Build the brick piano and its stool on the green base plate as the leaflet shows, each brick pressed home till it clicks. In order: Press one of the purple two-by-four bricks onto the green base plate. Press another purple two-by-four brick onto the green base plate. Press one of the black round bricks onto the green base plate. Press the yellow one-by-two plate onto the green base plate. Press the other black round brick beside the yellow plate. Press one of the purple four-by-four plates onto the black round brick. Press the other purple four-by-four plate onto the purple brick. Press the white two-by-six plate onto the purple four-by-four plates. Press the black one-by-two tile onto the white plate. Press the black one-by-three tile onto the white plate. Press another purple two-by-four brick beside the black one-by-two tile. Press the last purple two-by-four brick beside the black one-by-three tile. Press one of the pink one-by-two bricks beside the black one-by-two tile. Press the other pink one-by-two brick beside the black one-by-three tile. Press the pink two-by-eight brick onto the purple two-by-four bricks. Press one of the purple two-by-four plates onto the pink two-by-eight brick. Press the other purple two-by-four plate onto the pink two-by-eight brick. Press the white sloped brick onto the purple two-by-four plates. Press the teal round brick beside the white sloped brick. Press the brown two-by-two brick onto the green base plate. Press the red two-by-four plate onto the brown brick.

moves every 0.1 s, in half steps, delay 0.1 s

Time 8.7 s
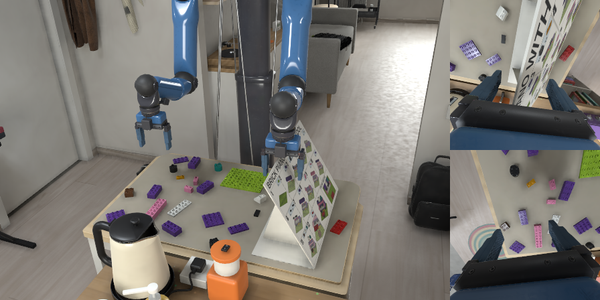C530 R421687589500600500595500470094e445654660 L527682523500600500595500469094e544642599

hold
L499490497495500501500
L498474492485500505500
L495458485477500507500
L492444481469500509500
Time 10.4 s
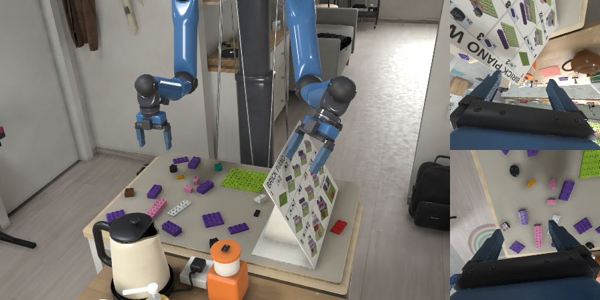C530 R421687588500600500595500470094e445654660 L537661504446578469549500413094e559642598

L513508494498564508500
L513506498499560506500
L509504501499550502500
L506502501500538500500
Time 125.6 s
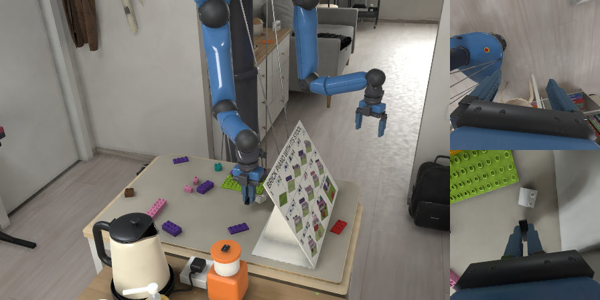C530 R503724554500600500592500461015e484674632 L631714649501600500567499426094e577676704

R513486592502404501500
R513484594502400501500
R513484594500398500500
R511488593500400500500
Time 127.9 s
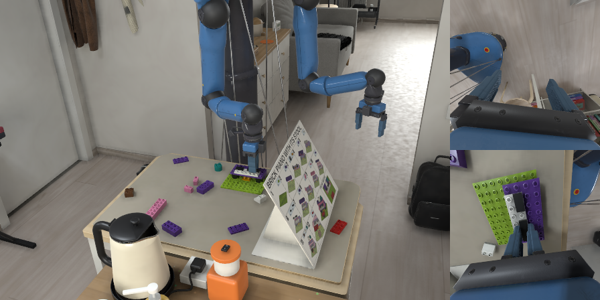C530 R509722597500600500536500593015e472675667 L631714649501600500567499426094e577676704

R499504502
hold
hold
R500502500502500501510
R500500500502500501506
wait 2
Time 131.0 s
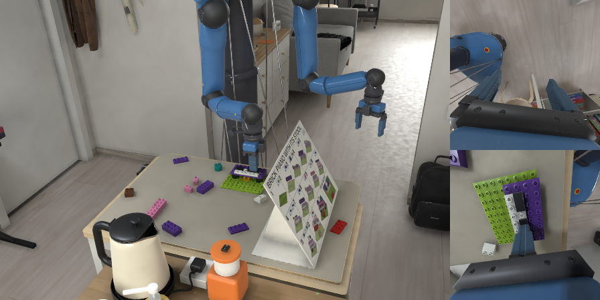C530 R509722597500600499536501593000e472675667 L631714649501600499567499426094e577676704

L499500497
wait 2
R499510502
R498500499503500499540
R492488493503500499540
R484476484500502500540
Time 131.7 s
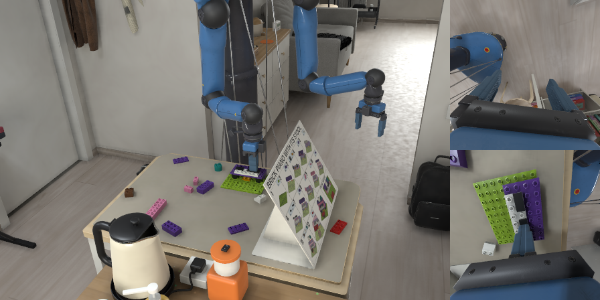C530 R509722597500600500536500593000e472676667 L631714649501600500567499426094e577677704

R464480467500506500540
R441492446500508500540
R424502424500510500530
R414506411499512502500
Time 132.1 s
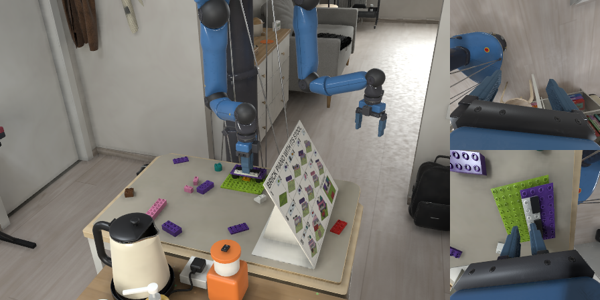C530 R501718590500600500540500592030e476676664 L631714649501600499567499426094e577676704

R407508407499514502500
R407508407499514502500
R409508408499514502500
R406506408499512502500
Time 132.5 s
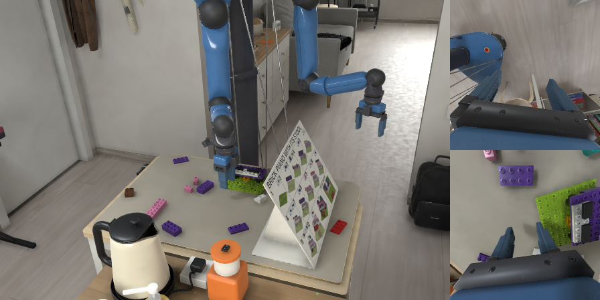C530 R482720570501600500548499587046e479676648 L631714649501600500567499426094e577676704

R406506408499512502500
R407506407499514502500
R408508405499514502500
R409508408499512502500
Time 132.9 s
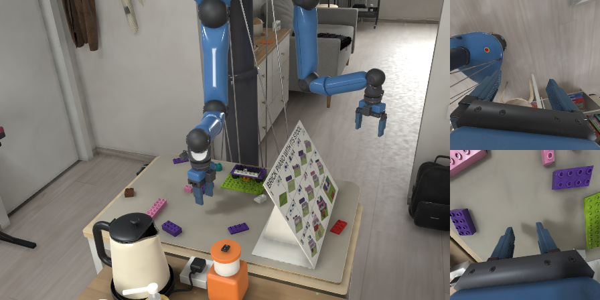C530 R461722550500600501557499582046e474673628 L631714649501600499567499426094e577676704

R411506411499512502500
R419506418497512501500
R441506439497508501500
R463506461499506502500
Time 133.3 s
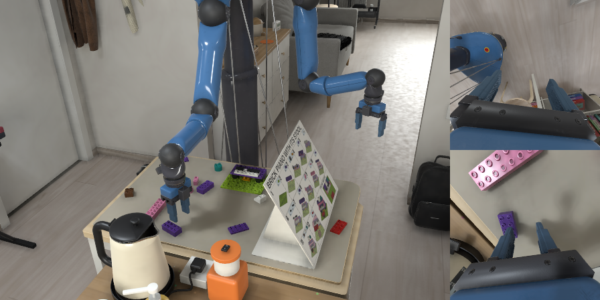C530 R442724531500600500564499577046e465663608 L631714649501600500567499426094e577676704

R481504481
hold
hold
hold
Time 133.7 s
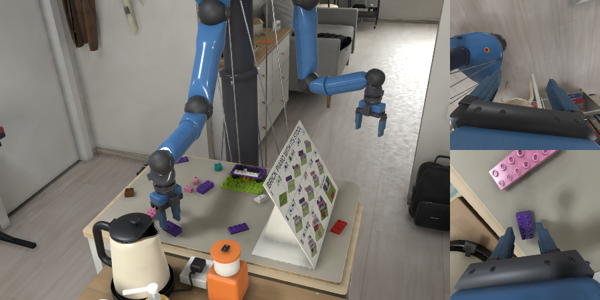C530 R437725526500600500566500575046e462658602 L631714649501600500567499426094e577676704

hold
R502504501
R503508502
R503512502
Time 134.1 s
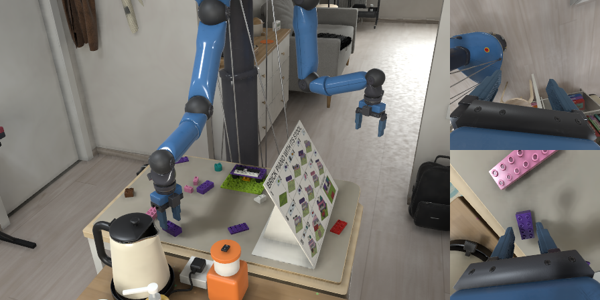C530 R437725526500600500566500575046e462658602 L631714649501600500567499426094e577676704

R502512501
R500512500
R500512500
R500510500
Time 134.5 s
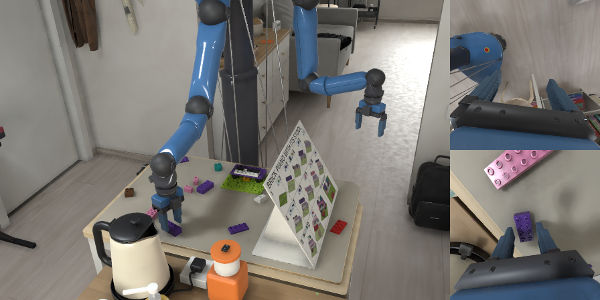C530 R437728526500600500566500575046e462658602 L631714649501600500567499426094e577676704

R500506500
hold
hold
R500500500500498500460
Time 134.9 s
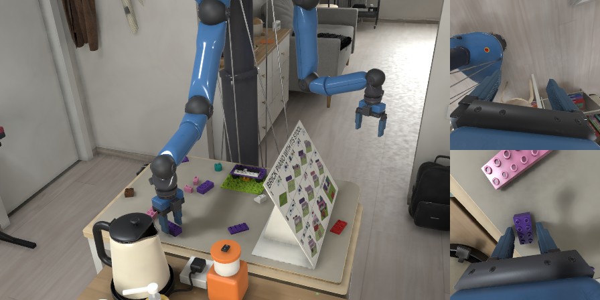C530 R437729526500600500566500575046e462658602 L631714649501600500567499426094e577676704

R500500500500498500460
R500500500500500500460
hold
R499498502500500500461
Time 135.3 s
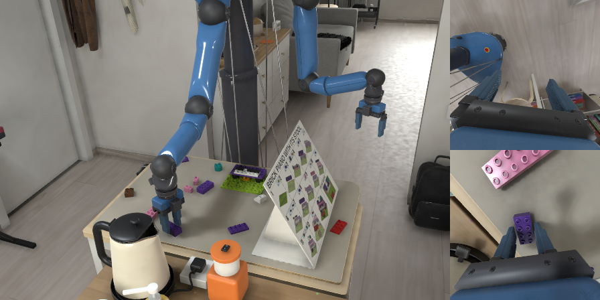C530 R437729526500600500566500575032e462658601 L631714649501600500567499426094e577676704

hold
R500500500
hold
hold
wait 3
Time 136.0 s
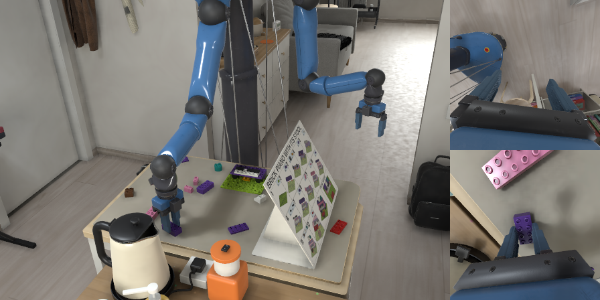C530 R437729526500600500566500575030e462658601 L631714649501600500567499426094e577676704

hold
hold
R499498502
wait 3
R502478504
R507458511
R518460527500498500500
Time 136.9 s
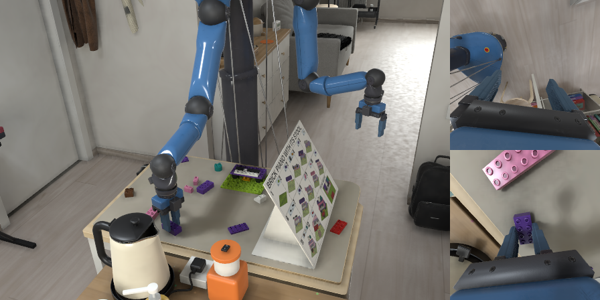C530 R437727527500600500566500575030e462659602 L631714649501600500567499426094e577676704

R533472546501494498500
R550482568501492498500
R565488586500490500500
R572492597500488500500
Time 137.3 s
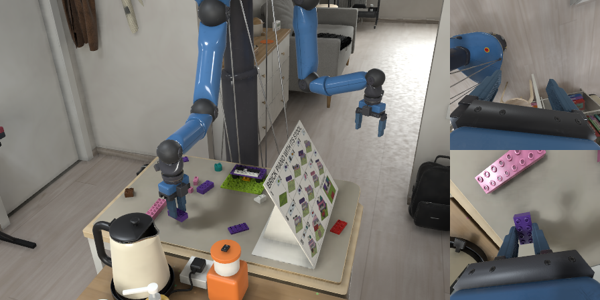C530 R444720536500600500563500578030e467666613 L631714649501600500567499426094e577676704

R574492603501486498500
R575490604503486499500
R576490602503488499500
R576492602501488498500
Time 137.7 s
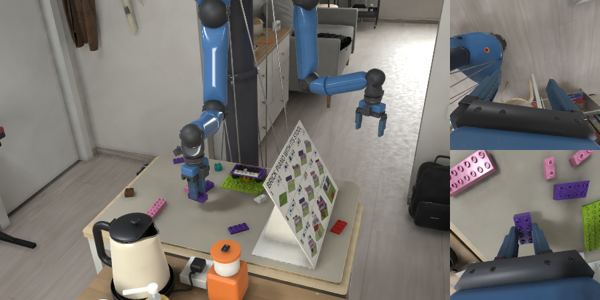C530 R460718558500600499555501583030e475675635 L631714649501600500567499426094e577676704

R576492602501488498500
R575492604501488498500
R575490604500488500500
R575492604500486500500
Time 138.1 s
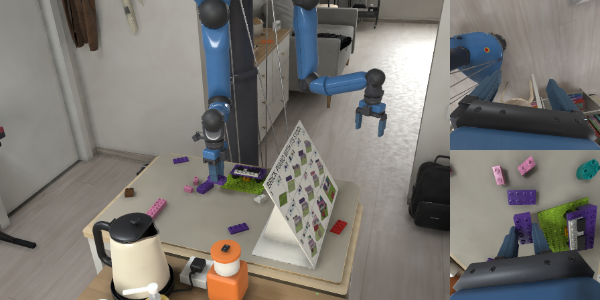C530 R477716580500600500548500588030e479677658 L631714649501600500567499426094e577676704

R573494600501486498500
R564496588501490498500
R554500572503492499500
R537510550503494499500
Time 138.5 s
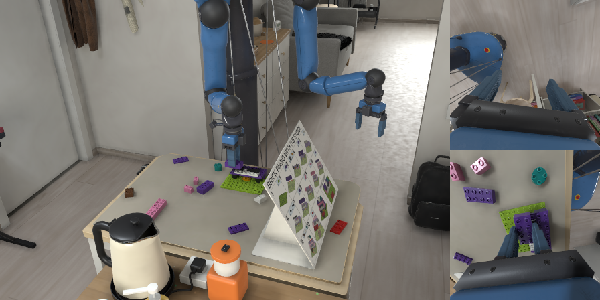C530 R492714601499600499539501592030e473674677 L631714649501600500567499426094e577676704

R521516527501496498500
R510512511
hold
hold
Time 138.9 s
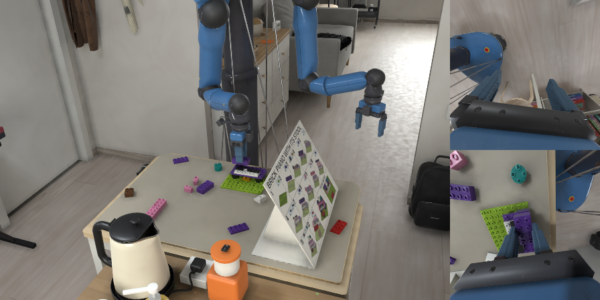C530 R498716608500600500536500593030e468672681 L631714649501600500567499426094e577676704

hold
R500500500
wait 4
R501502498
R503504499502500501500
R503510499
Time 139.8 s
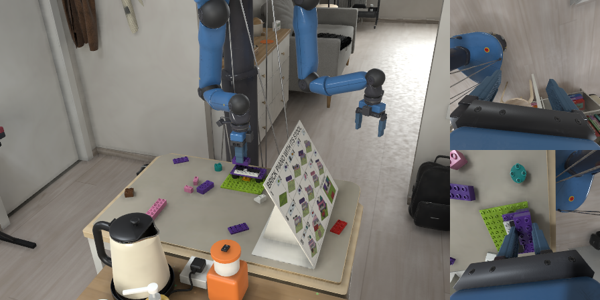C530 R498717608500600500536500593030e468672681 L631714649501600500567499426094e577676704

R501516498
R498514499
R498508499
R498506499
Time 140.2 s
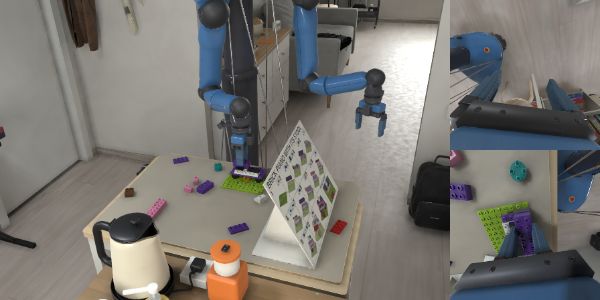C530 R498719608499600501536500593030e468672681 L631714649501600500567499426094e577676704

R500506500
R500514500
R500522500
R500530500
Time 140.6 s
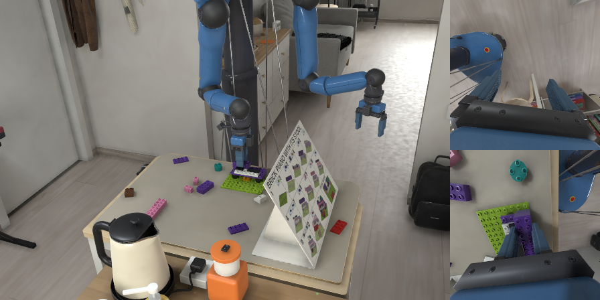C530 R498720608500600500536500593030e468672681 L631714649501600499567499426094e577676704

R500534500
R500534500
hold
hold
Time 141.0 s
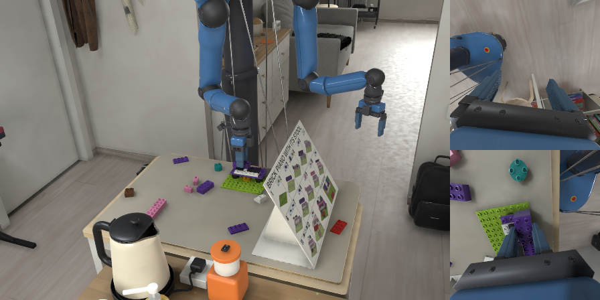C530 R498721608499600500536501593031e468672681 L631714649501600499567499426094e577676704

hold
R500514500
R499504502502500501510
R499500502502500501507
hold
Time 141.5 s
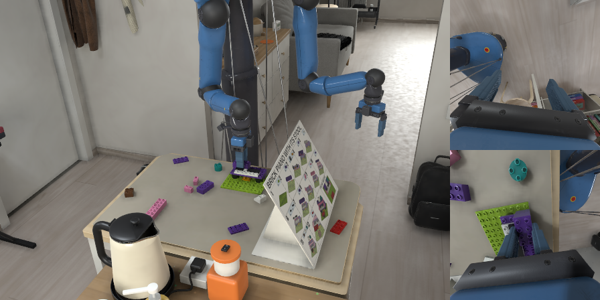C530 R498721608499600500536500593030e468672681 L631714649501600499567499426094e577677704

hold
hold
hold
hold
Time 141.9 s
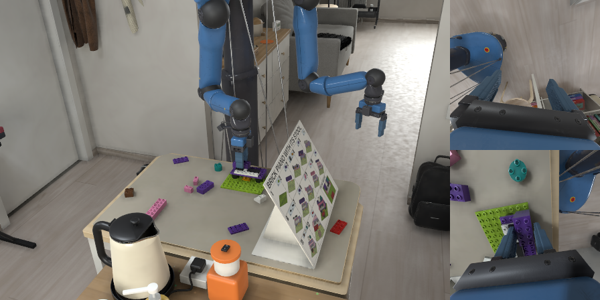C530 R498721608499600501536500593037e468672681 L631714649501600499567499426094e577676704

hold
hold
R500482500499500497500
R500468500
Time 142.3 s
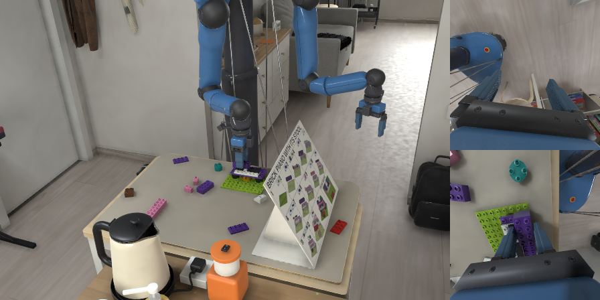C530 R498721608499600501536500593037e468672681 L631714649501600500567499426094e577676704

R500478500
R498494499
R498500499
hold
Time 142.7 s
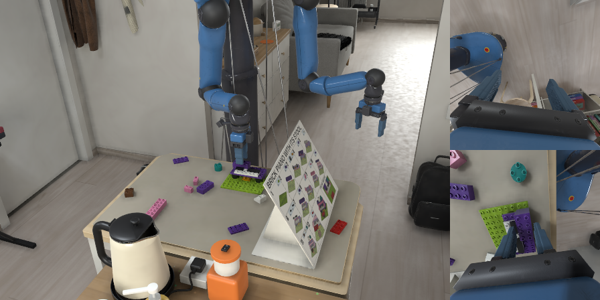C530 R498717608500600500536500593037e468672681 L631714649501600500567499426094e577676704

R500500500500500500463
hold
hold
hold
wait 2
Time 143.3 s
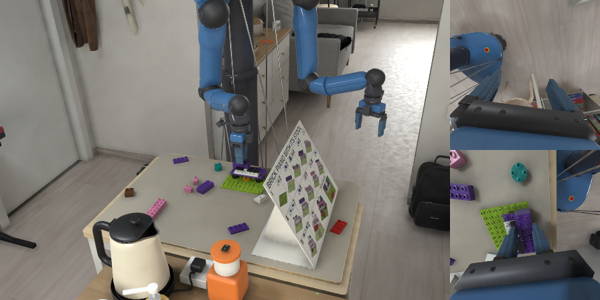C530 R498717608500600500536500593025e468672681 L631714649501600500567499426094e577676704

hold
hold
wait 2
R500506500
R500512500
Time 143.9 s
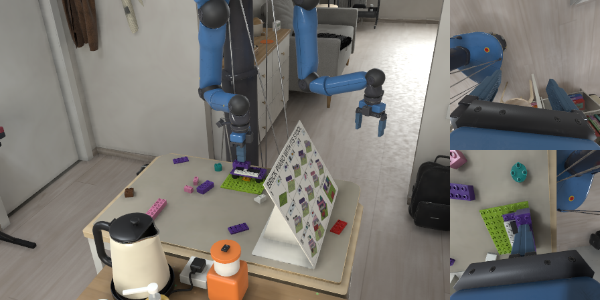C530 R498717608500600500536500593000e468672681 L631714649501600500567499426094e577676704

R499518502
R499524502
R499530502
R500536500
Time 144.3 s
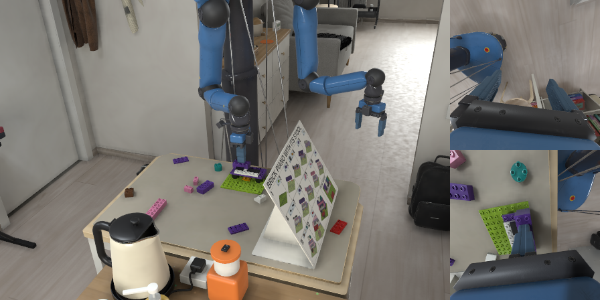C530 R498718608500600499536501593000e468672681 L631714649501600499567499426094e577676704

hold
hold
R499518502
R499502502502500501540
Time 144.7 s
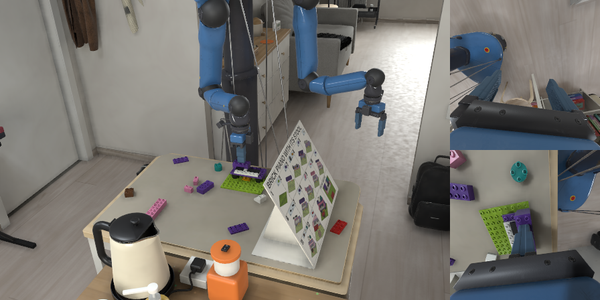C530 R498718608500600499536501593000e468672681 L631714649501600499567499426094e577676704

R499492502502500501540
R499482502500500500540
R501484503498500499540
R501494503500500500533
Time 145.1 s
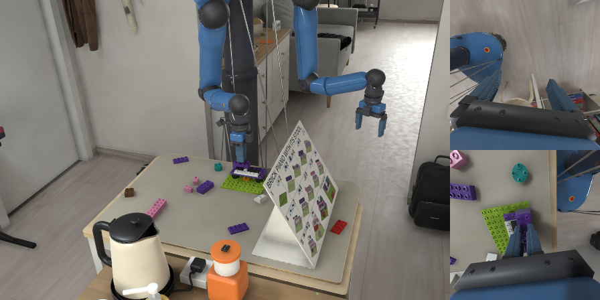C530 R498716608500600500537500593020e468672681 L631714648501600500567499426094e577677704

hold
hold
hold
hold
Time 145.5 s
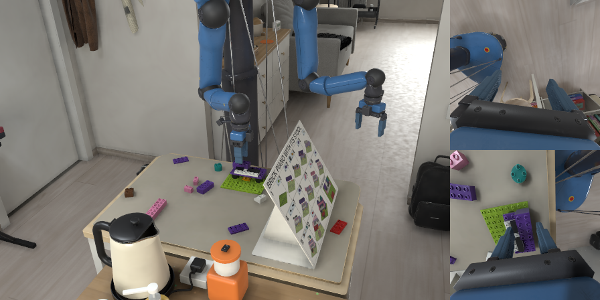C530 R498716608500600500537500593046e468672681 L631714649501600500567499426094e577676704

R498506499
R498514499
R498516499
R500516500
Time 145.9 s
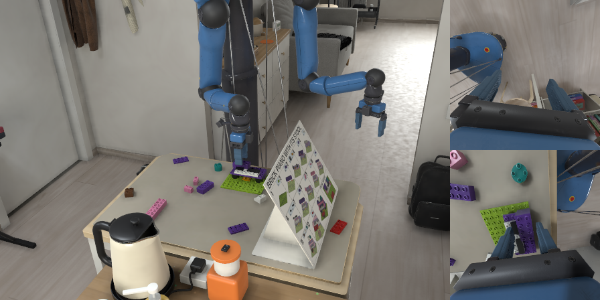C530 R497718608500600500536500593046e468672681 L631714649501600500567499426094e577676704

R500514500
R500510500
hold
hold
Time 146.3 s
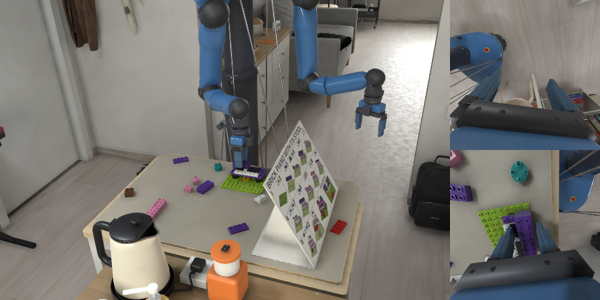C530 R497720608500600500537500593046e468672681 L631714649501600500567499426094e577676704

R500500500500500500460
R500500500500500500460
R500500500500500500460
hold
R500500500500500500469
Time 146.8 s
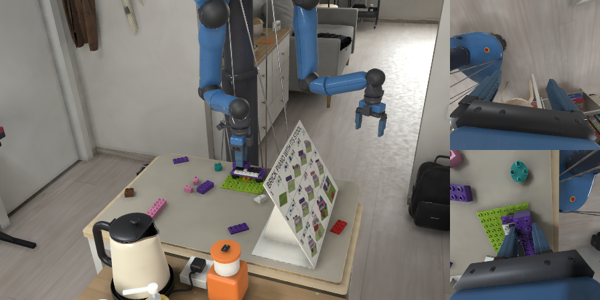C530 R497720608500600500537500593031e468672681 L631714649501600500567499426094e577676704

hold
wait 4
R500482500
R501468503
hold
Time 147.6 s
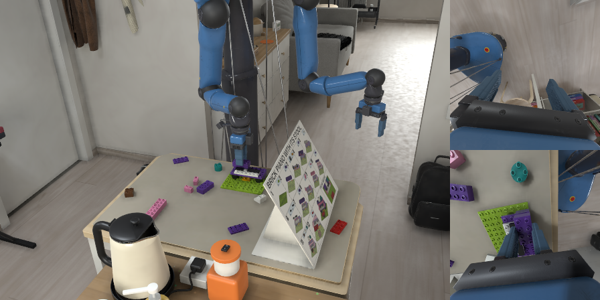C530 R498718608500600500537500593030e468672681 L631714649501600500567499426094e577676704

R502498504
hold
hold
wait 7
R499502497
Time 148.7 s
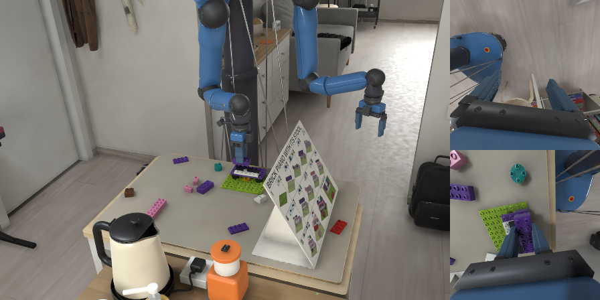C530 R498717608500600500537500593030e468672681 L631714649501600500567499426094e577676704

R499504495500498500500
R499510497
R500514500
R500512500
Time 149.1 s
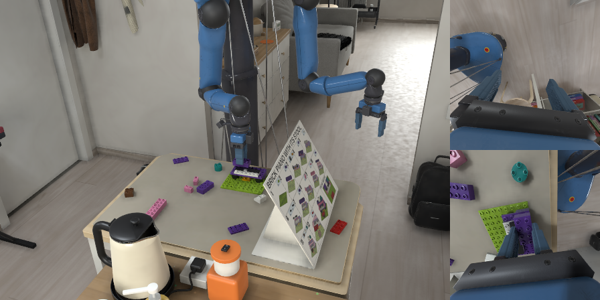C530 R498718608500600500536500593030e468672681 L631714649501600500567499426094e577676704

R499508497
R499506497
R498508499
R500514500
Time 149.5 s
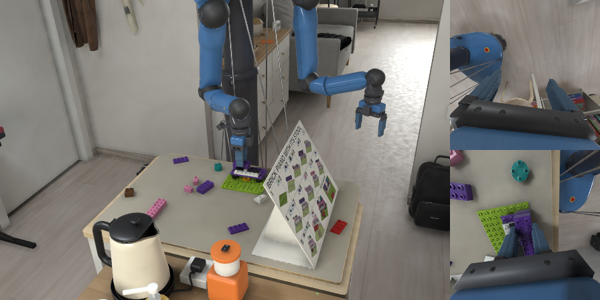C530 R498720607500600500536500593030e468672681 L631714649501600500567499426094e577676704

R500522500
R500528500
R500526500
R499528502
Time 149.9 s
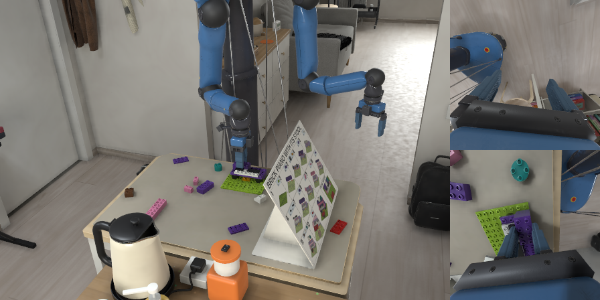C530 R498721607499600500536501593030e468672681 L631714649501600499567499426094e577676704

hold
hold
R499514502
R499504502503502499510
R499500502503500499507
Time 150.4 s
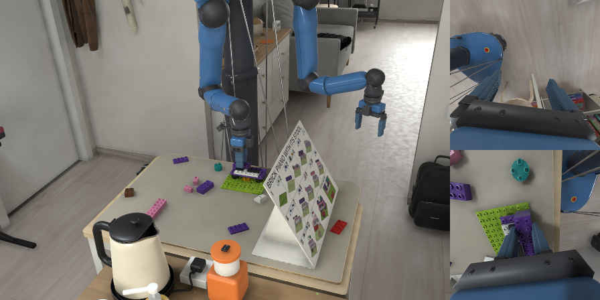C530 R498721607500600499535501593030e468672681 L631714649501600499567499426094e577676704

R499500502502500501500
hold
hold
hold
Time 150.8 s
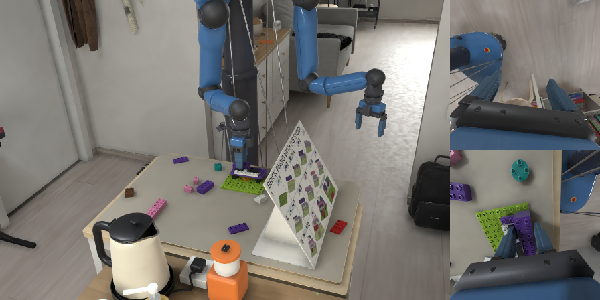C530 R497722608499600500536500593037e468672681 L631714649501600500567499426094e577677704

hold
hold
hold
R500498500
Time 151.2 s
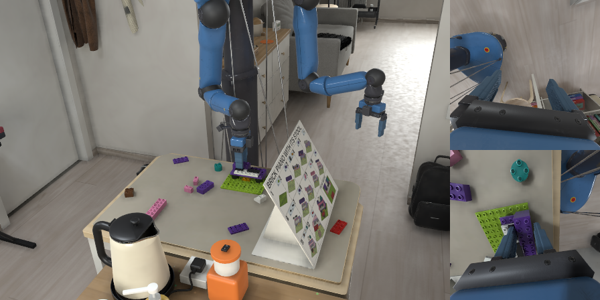C530 R497721608499600500536500593037e468672681 L631714649501600500567499426094e577676704

R500490500e501488498 L500490500e500488500
R500476500e501474498 L500474500e500472500
R500466500e500464500 L500466500e500464500
R500468500e500468500 L500470500e500468500
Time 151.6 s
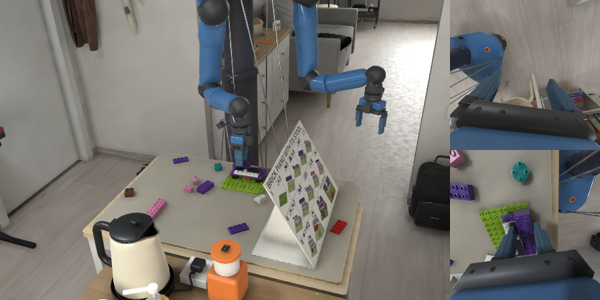C530 R498718607499600500536500593037e468669681 L631710649501600500567499426094e577674704

R500482500e500480500 L499482502e500480500
hold
L500500500
hold
hold
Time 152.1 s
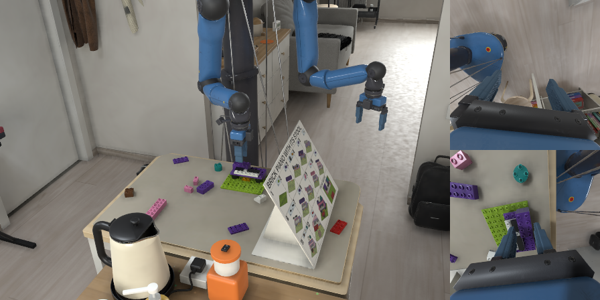C530 R498714607499600500536500593037e468665681 L631707649501600500567499426094e577669704

hold
B501502494
B505506481
B511512464
R503500499 B516516450
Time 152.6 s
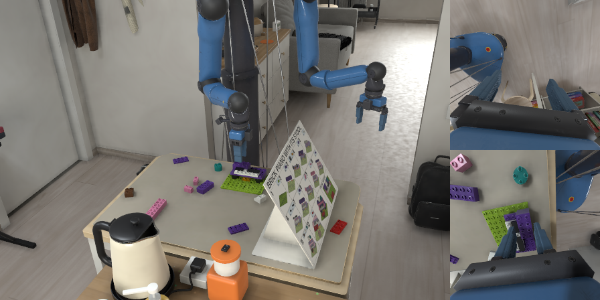C530 R496714608499600500538500592037e469665682 L631706646501600499565499424094e578669702

B519519440
B520521435
B520521433
B519520437
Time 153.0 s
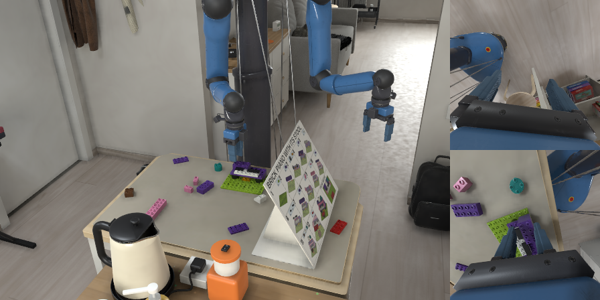C530 R492714609499600500553500584037e477665687 L631707623500600499551499414094e588669688

B517517444
B513513457
B508508472
hold
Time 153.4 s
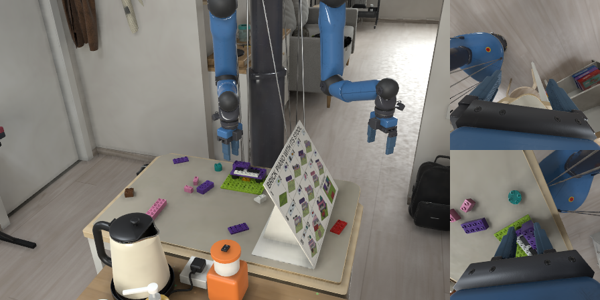C530 R488714612499600501567500574037e486665691 L627707602500600500536499407094e596669673

hold
hold
hold
hold
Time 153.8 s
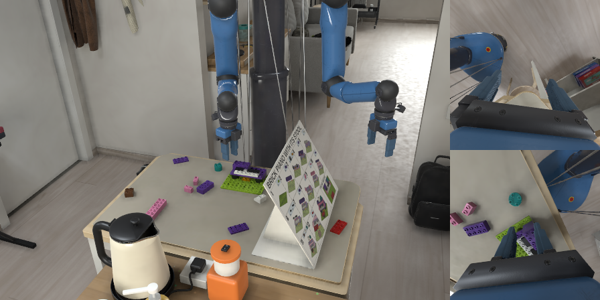C530 R487714612499600500568500573037e487665691 L626707600500600499534499406094e596669671

hold
R489502484500522500509
R472502469500550500500
R456504453500574500500
